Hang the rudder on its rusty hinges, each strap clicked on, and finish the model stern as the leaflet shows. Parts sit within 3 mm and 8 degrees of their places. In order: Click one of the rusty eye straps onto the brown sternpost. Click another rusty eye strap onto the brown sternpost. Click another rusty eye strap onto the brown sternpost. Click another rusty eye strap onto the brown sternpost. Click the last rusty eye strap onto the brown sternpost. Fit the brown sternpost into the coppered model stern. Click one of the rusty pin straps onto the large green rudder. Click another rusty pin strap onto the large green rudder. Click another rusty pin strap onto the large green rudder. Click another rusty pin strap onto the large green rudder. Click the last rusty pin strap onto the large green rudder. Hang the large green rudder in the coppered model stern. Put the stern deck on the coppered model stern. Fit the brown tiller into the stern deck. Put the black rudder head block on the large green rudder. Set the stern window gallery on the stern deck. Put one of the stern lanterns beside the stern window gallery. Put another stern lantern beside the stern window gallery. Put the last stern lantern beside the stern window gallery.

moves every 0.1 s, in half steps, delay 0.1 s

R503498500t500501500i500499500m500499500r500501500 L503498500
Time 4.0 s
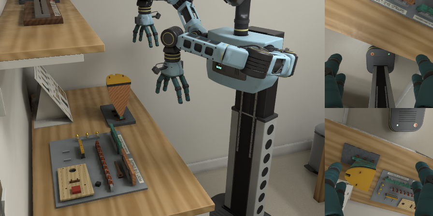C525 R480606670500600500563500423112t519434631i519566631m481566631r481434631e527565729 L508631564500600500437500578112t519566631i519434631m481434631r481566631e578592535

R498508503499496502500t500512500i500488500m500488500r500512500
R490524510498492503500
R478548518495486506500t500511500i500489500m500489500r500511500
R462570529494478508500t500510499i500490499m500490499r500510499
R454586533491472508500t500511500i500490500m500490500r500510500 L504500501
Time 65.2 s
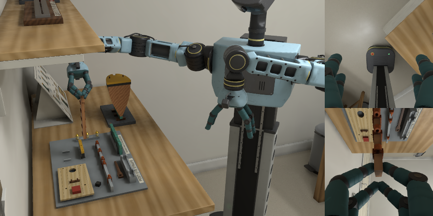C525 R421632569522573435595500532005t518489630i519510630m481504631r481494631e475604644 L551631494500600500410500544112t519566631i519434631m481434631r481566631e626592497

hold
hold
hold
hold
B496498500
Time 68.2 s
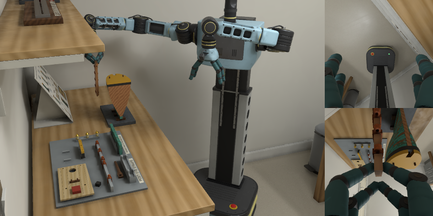C525 R415632686522572435595500532005t518489630i519510630m481504631r481494631e470603758 L547631609500600500410500544112t519566631i519434631m481434631r481566631e622592612

hold
Ri499470481
hold
hold
hold
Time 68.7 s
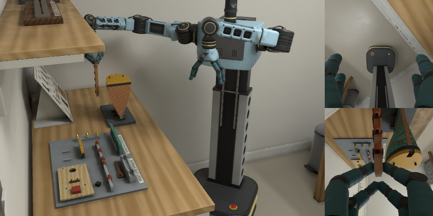C525 R415632686522572435595500532005t518489630i519510630m481504631r481494631e470603758 L547631609500600500410500544112t519566631i519434631m481434631r481566631e622592612

R508500509
R513504523498502499500
R520510536
R528516542496502499500
R543522539496500499500
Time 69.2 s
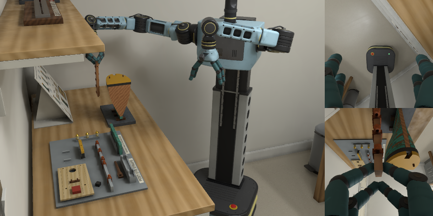C525 R417633688522572434595500532005t518489630i519510630m481504631r481494631e472602761 L547631608500600500410500544112t519566631i519434631m481434631r481566631e622592612

R558528530496500499500
R569530516496500499500
R570528504
R562524495498498499500
R551520489
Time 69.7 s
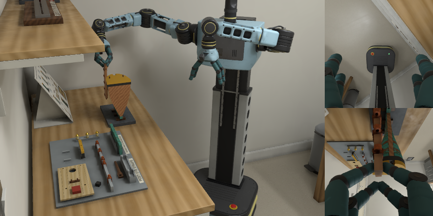C525 R427639693522570432595501531005t518489630i519510630m481504631r481494631e480595772 L547631608500600500410500544112t519566631i519434631m481434631r481566631e622592612

R540516488
R530510491
R519506495
hold
hold
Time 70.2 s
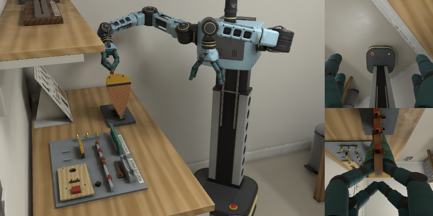C525 R435643691523570432595500532005t518489630i519510630m481504631r481494631e483594775 L547631608500600500410500544112t519566631i519434631m481434631r481566631e622592612

hold
R504498495498500496500
R506500489496498495500
R509502482498498493500
R510502477498498496500
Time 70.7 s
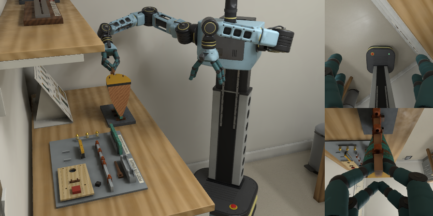C525 R436643690524569431595499532005t518489630i519510630m481504631r481494631e483594774 L547631608500600500410500544112t519566631i519434631m481434631r481566631e622592612

R510502480
R508504486498500499500
hold
hold
hold
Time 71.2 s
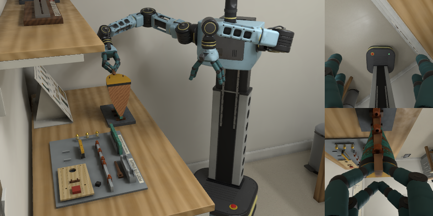C525 R437644686526567431594497533005t518489630i519510630m481504631r481494631e481595773 L547631608500600500410500544112t519566631i519434631m481434631r481566631e622592612

hold
R504500501
R504502501497500500500
R504508501
R504512501t501518491i499469480
R503516502
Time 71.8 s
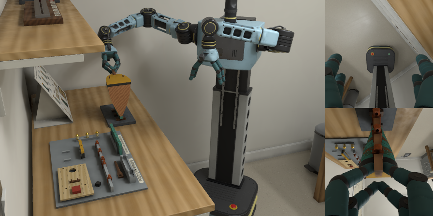C525 R437645686526566430595497533005t518489630i519510630m481504631r481494631e481596773 L547631608500600500410500544112t519566631i519434631m481434631r481566631e622592612

R503518502
hold
hold
hold
hold
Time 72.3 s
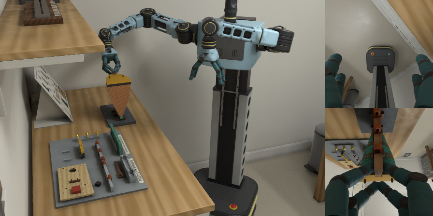C525 R437648686526566430594497533005t519489630i519510630m481504631r481494631e481596773 L547631608500600500410500544112t519566631i519434631m481434631r481566631e622592612

hold
R503502500t500509496i500483492m500483490r500517491
Rt501500500i500499500m500501500r500501500
Rt500498500i500502500m500502500r500498500
Rt500496500i500504500m500504500r500496500
Rt500490500i500510499m500513499r500486499
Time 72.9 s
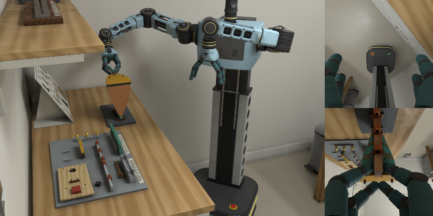C525 R437648686526566430595497533010t519486630i519512631m481507632r481492631e481596772 L547631609500600500410500544112t519566631i519434631m481434631r481566631e622592612

Rt500489501i500511500m500514500r500487500
Rt500494501i500507500m500512500
Rt500500501i500502501r500495500
R503490502
R503480502
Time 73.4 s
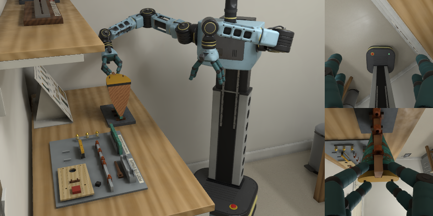C525 R437649686526566430594497533027t519478631i519521631m481520631r481479631e481596772 L547631608500600500410500544112t519566631i519434631m481434631r481566631e622592612

R502466501
R499452502
R488444506502500501500
R471442511506500502500
R465450513508500503500
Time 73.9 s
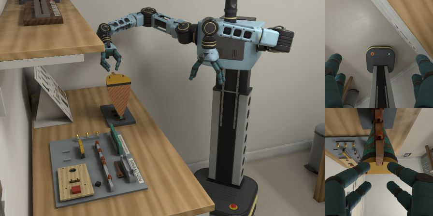C525 R435640687526567430595497533026t519479631i519521631m481521631r481479631e481595773 L547631608500600500410500544112t519566631i519434631m481434631r481566631e622592612

R463464512509500505500
R475480509508500503500
R486490505
hold
R502496501
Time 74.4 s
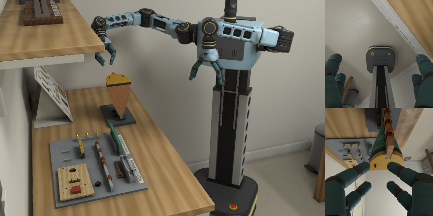C525 R429635688525571434595497532026t519479631i519521631m481521631r481479631e478595770 L547631608500600500410500544112t519566631i519434631m481434631r481566631e622592612

hold
hold
B502501500
B507504500
B514507500
B522511500
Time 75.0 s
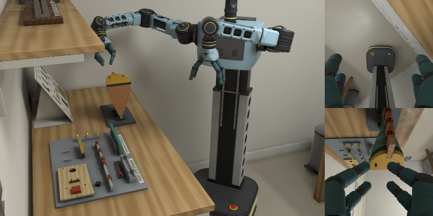C525 R429635687524571434595498532026t519479631i519521631m481521631r481479631e478595768 L547630607500600500410500544112t519566631i519434631m481434631r481566631e622592610

B530515500
B537519500
B543522500
B548525500
B552527500
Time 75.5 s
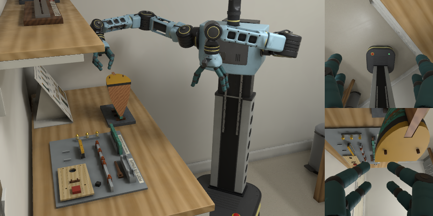C525 R429635666524571434595498532026t519479631i519521631m481521631r481479631e479595749 L547631586500600500410500544112t519566631i519434631m481434631r481566631e622592592

B555528500
B558529500
B559530500
B559531499
B558530499
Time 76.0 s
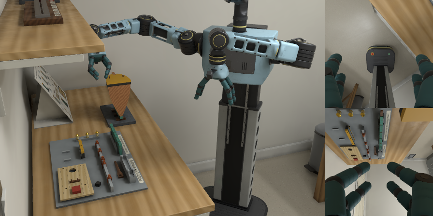C525 R430635632524571434595497532026t519479631i519521631m481521631r481479631e479595716 L548631552500600500410500544112t519566631i519434631m481434631r481566631e623592558

B557529500
B554527501
B549525500
B544523500
B539520500
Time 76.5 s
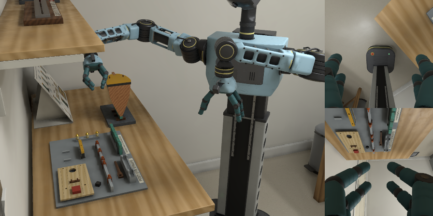C525 R430635602524571434595497532026t519479631i519521631m481521631r481479631e480595684 L548631522500600500410500544112t519566631i519434631m481434631r481566631e623592526

B533517500
B525513500
B517509500
B510505500
hold
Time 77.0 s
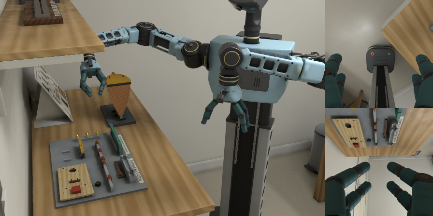C525 R431635584524571434595497532026t519479631i519521631m481521631r481479631e481595666 L549631504500600500410500544112t519566631i519434631m481434631r481566631e624591508

hold
hold
hold
hold
hold
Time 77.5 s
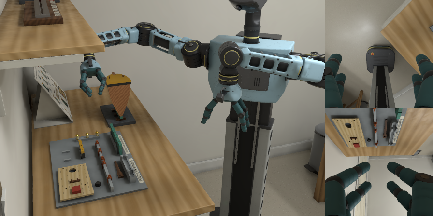C525 R431635584524571434595497532026t519479631i519521631m481521631r481479631e480595665 L549631504500600500410500544112t519566631i519434631m481434631r481566631e624592507

hold
hold
R486506505504500501500i500499500m500498500r500501500
R469518504511500506500t500504499i500494498m500493498r500506498
R459550504521500509500t499500500i500499500m500498500r500501500 L503500500
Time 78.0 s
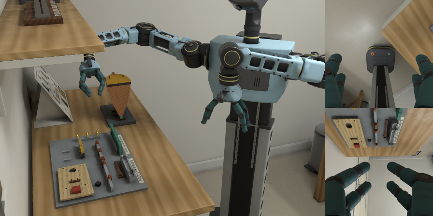C525 R430635584524571434595497532025t519479631i519521631m481521631r481479631e480595664 L549631504500600500410500544112t519566631i519434631m481434631r481566631e624592507

R461582505529500512500t500505499i500493498m500493498r500507498
R475610506535500514500t500500501i500501501m500502501r500499501
R492624507538502517500m500502500
R509630507536502518500i500503501
R522630507536502518500t500499500
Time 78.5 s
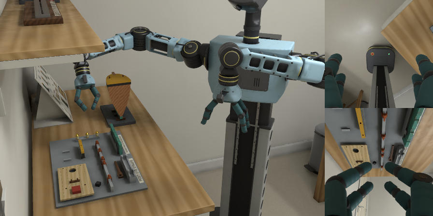C525 R423655585518586452595498532020t519481631i519518631m481518631r481482631e475599658 L548631504500600500410500544112t519566631i519434631m481434631r481566631e624592507

R527626508527500514500
R527618508517500508500
R521596509
R518568509503500502500
R512538507
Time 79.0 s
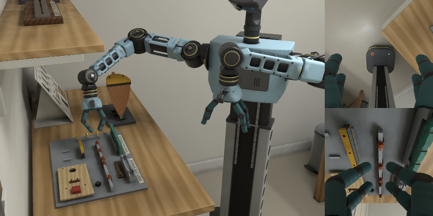C525 R427680587512593465595500532022t519481631i519519631m481519631r481481631e473601655 L549631504500600500410500544112t519566631i519434631m481434631r481566631e624592507

hold
hold
hold
hold
R502514501
R501530498
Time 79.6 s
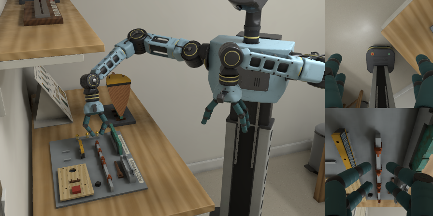C525 R428684587511593466595500532022t519481631i519519631m481519631r481481631e473602655 L549631504500600500410500544112t519566631i519434631m481434631r481566631e624592507

R501544498
R501548498500500500500
R503544500
R504538501
R504524501
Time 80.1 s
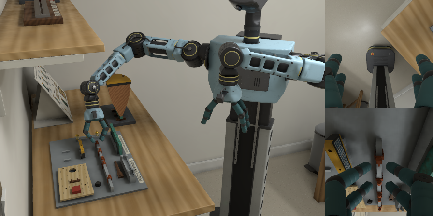C525 R428692587512593466595500532022t519481631i519519631m481519631r481481631e471605653 L549631504500600500410500544112t519566631i519434631m481434631r481566631e624592507

hold
hold
hold
R502498501t500505500i500495500m500496500r500505500
hold
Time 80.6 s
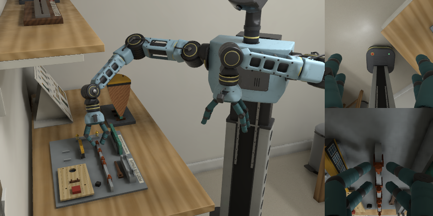C525 R428695587511593466595500532022t519481631i519519631m481519631r481481631e471607652 L549631504500600500410500544112t519566631i519434631m481434631r481566631e624592507

Rt500505500i500495500m500496500r500505500
Rt500506500i500495500m500496500r500505500
Rt500501500i500499500m500496500r500505500
Rm500496501r500505500
Rm500496500r500505500
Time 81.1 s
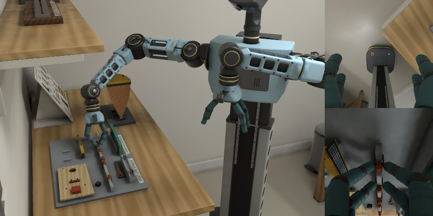C525 R428695587511593466595500531013t519486632i519515632m481514631r481488631e471607652 L549631504500600500410500544112t519566631i519434631m481434631r481566631e624592507

Rm500495500r500505500
Rm500495500r500505500
Rm500495500
Rt500502500i500498500m500497500r500501500
Rt500509497i500486495m500489495r500512494
Rt500514494i500479490m500482490r500519489
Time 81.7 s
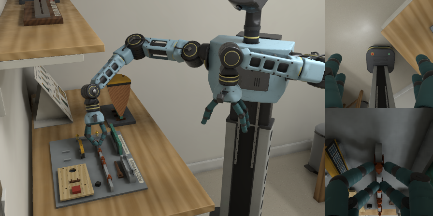C525 R428695587511593466595500531014t519485632i519515632m481508632r481494632e471607652 L549631504500600500410500544112t519566631i519434631m481434631r481566631e624592507

Rt500511495i500483492m500486492r500515491
R502496501t500506498i500490496m500491496r500510496
R502484501m500492496r500509496
R502464501t500506498m500490495r500510495
R503440500t500507497i500489496m500489495r500512494
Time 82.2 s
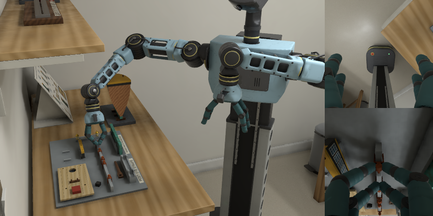C525 R428694587511593466595500531007t519489631i519511630m481507631r481495631e471607652 L549631504500600500410500544112t519566631i519434631m481434631r481566631e624592507

R506424505t500508497i500487495m500488494r500513493
R518418526t500509496i500486494m500486493r500515492
R532424553i500485493m500485492r500516492e534444547
R549446581t500510496i500484493m500484492e549436558
R559470599t500511496i500482492m500483491r500518491e558440563
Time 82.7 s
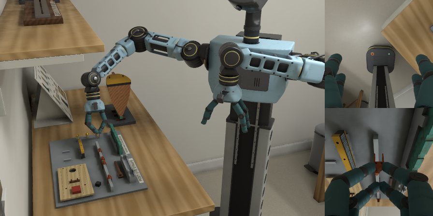C525 R430680590511593466595500531006t519489630i519511631m481506631r481495631e475598658 L549631504500600500410500544112t519566631i519434631m481434631r481566631e624592507

R563488605t500512495i500481491m500482490r500519489
R556498597i500480490m500481489r500520488
R542510570t500513494i500479490m500479489r500521488
R527520544t500514494i500478489m500478488r500522487
R514518521t500515493i500477488m500477487r500523486
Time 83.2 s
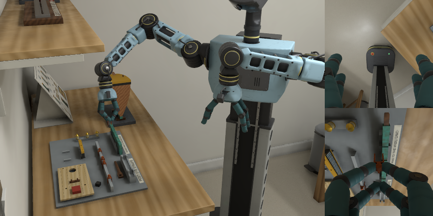C525 R441677609511593466595501531005t519489630i519511631m481506631r481496631e487587669 L549631504500600500410500544112t519566631i519434631m481434631r481566631e624591507

Rt500514493i500478488m500478487r500522486
R503502502t500509497i500486494m500486493r500515493
hold
hold
R503508500501500498500t500509496r500515492
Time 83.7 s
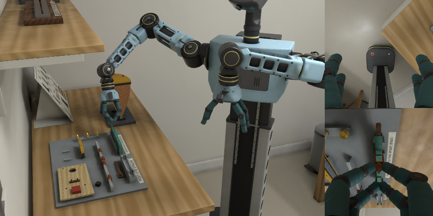C525 R442680612511593466595500531006t519489631i519511631m481506631r481496631e488587670 L549631504500600500410500544112t519566631i519434631m481434631r481566631e624591507

R503516500
R502524501500498497500
R503528502
R503528502
R504528501
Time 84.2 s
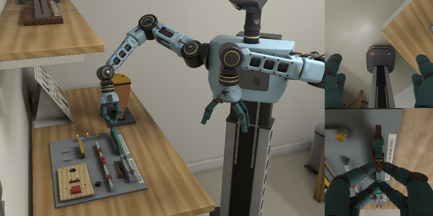C525 R442683612513593466595499532006t519489631i519511631m481507631r481496631e486589669 L549631504500600500410500544112t519566631i519434631m481434631r481566631e624591507

R504524501
R503522500
R502518501
R502522501t500511495i500482491m500482490r500518489
Rt500513494i500479489m500479488r500521487
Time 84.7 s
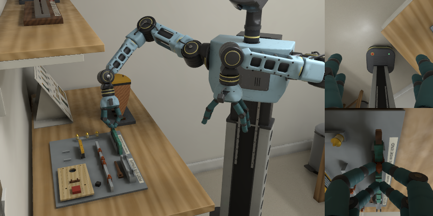C525 R442687612513593466595499532005t519490630i519511631m481507631r481496631e484590667 L549631504500600500410500544112t519566631i519434631m481434631r481566631e624591507

R502518501500500500500t500515493i500476488m500476486r500524485
R502510501t500517492i500474485m500474483r500526482
R502502501t500519491i500471484m500471481r500529480
R502494501t500520490i500470482m500470479r500530478
R502486501
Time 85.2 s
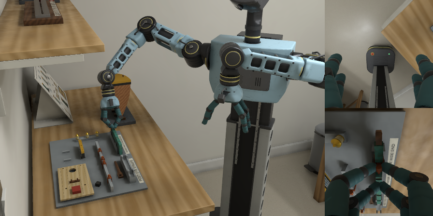C525 R442688612512594467595499532004t518490629i519511630m481506631r481496631e484590667 L549631504500600500410500544112t519566631i519434631m481434631r481566631e623592507

R503486502
R504486501
Rt500517491i500472484m500473482r500527481
Rt500512495i500479490m500480489r500520488
Rt500508498i500485494m500486493r500514493
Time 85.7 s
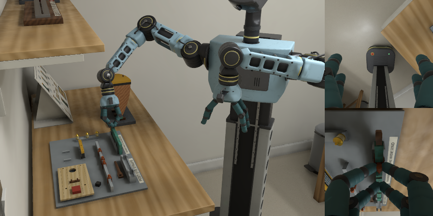C525 R442686612512593466595499532005t518490630i519511630m481506631r481496631e485589668 L549631504500600500410500544112t519566631i519434631m481434631r481566631e624591507

Rt500508497r500514492
R502502501
R503506502
R504508501
hold
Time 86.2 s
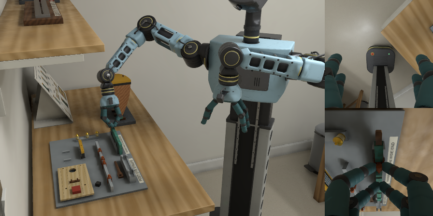C525 R442686612513593466595499532006t518490630i519511631m481507631r481496631e485589668 L549631504500600500410500544112t519566631i519434631m481434631r481566631e624591507

R503502500
R502500501
hold
hold
Rt500504499i500492497m500492497r500508497
Rt501500500i500501500m500499500r500500501
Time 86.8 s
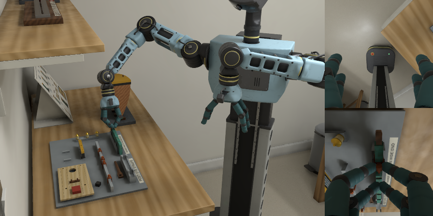C525 R442687612513593466595499532006t518490630i519511631m481507631r481496631e484590667 L549631504500600500410500544112t519566631i519434631m481434631r481566631e624591507

Rt500498500i500502500m500502500r500498500
Rt500496500i500504500m500504500r500496500
Rt500491500i500508500m500511500r500487499
Rt500490500i500509500m500510500
Rt500494500i500504500
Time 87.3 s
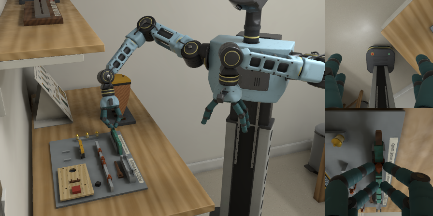C525 R442687612513593466595499532014t518485631i519515631m481511631r481491631e484590667 L549631504500600500410500544112t519566631i519434631m481434631r481566631e624591507

Rt500500501
R503488500t500502500
R503468500t500502500i500499500
R501456486
R496456459
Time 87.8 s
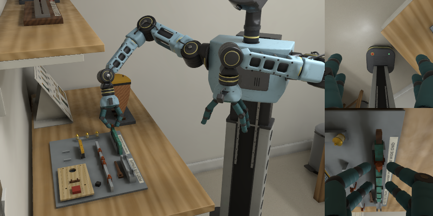C525 R442686612512593466595499532023t518481631i519520631m481519631r481481631e485589668 L549631504500600500410500544112t519566631i519434631m481434631r481566631e624591507

R487470426e474520478
R478488394
R474502374
R473506365499502502500
R478510366
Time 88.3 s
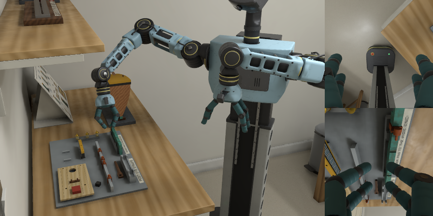C525 R439681596513593467595498533022t518481631i519519631m481519631r481481631e479593663 L549631504500600500410500544112t519566631i519434631m481434631r481566631e624592507

R480514373
R484524397
R490534434
R496534469
R500522490
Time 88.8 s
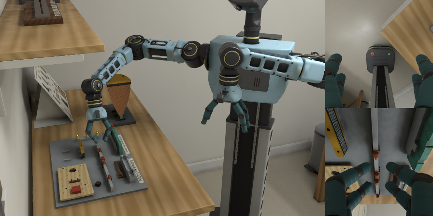C525 R434685572513593467595498532022t518481631i519519631m481519631r481481631e470608649 L549631503500600500410500544112t519566631i519434631m481434631r481566631e624592507

hold
hold
hold
hold
R502514501500500503500
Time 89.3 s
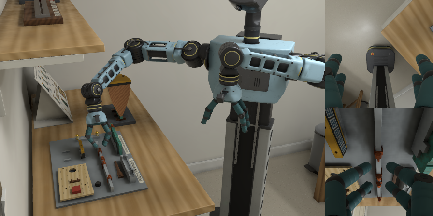C525 R433688571512593466595499532022t518481631i519519631m481519631r481481631e469610648 L549631504500600500410500544112t519566631i519434631m481434631r481566631e624592507

R503530502
R503540502
R503540502
R503528502
hold
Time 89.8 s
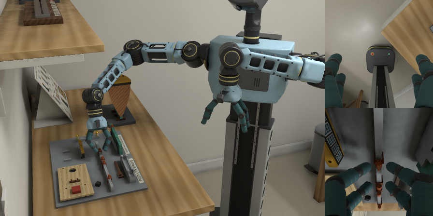C525 R433694571511593466595500532022t518481631i519519631m481519631r481481631e469612647 L549631504500600500410500544112t519566631i519434631m481434631r481566631e624592507

hold
hold
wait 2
Rt500505500i500495500m500494500r500505500
hold
Ri500495500
